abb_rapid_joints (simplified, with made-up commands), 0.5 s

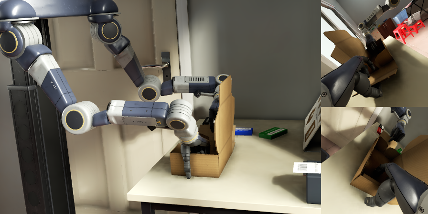R joints -10 42 -7 45 43 -83 -88, 524 15 15, 1 3 -100, -15 99 3, 74, tips 15 3 124, 23 91 125, 6 92 125, -10 40 66, -21 39 60. L joints 55 37 -34 54 78 -98 -100, 471 306 49, 11 -38 -92, -26 88 -39, 24, tips 20 -21 114, 20 -77 115, 6 -44 74, -10 -40 66, -21 -39 60. Torso joints 588. Base. Camera 1125 -1115 498, -52 83 -21, 85 51 -7
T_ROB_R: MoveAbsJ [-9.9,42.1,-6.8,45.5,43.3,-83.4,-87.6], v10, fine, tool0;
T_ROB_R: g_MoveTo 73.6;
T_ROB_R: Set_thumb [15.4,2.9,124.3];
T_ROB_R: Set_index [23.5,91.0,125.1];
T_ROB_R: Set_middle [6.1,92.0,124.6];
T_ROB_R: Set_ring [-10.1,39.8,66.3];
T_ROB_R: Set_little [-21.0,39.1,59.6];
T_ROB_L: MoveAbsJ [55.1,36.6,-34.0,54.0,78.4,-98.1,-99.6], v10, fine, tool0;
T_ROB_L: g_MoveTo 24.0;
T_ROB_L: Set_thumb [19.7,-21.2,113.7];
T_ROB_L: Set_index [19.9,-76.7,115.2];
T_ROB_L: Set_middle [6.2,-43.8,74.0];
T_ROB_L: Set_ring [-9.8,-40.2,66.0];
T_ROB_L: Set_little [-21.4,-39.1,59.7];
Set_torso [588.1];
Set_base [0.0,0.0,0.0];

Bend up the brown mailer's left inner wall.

T_ROB_R: MoveAbsJ [-10.2,42.4,-7.2,43.0,42.3,-82.1,-87.4], v20, fine, tool0;
T_ROB_R: g_MoveTo 78.1;
T_ROB_R: Set_thumb [14.5,2.7,124.2];
T_ROB_R: Set_index [23.4,90.8,125.1];
T_ROB_R: Set_middle [6.3,95.4,126.0];
T_ROB_R: Set_ring [-10.5,40.3,66.0];
T_ROB_R: Set_little [-21.2,38.0,59.6];
T_ROB_L: MoveAbsJ [54.9,36.8,-34.0,53.9,78.5,-98.0,-99.5], v10, fine, tool0;
T_ROB_L: g_MoveTo 0.0;
T_ROB_L: Set_thumb [28.5,-72.5,100.4];
T_ROB_L: Set_index [21.7,-55.5,113.2];
T_ROB_L: Set_middle [6.2,-43.9,74.2];
T_ROB_L: Set_ring [-9.9,-40.4,66.0];
T_ROB_L: Set_little [-21.0,-39.3,59.9];
Set_torso [587.2];
Set_base [0.0,0.1,0.0];
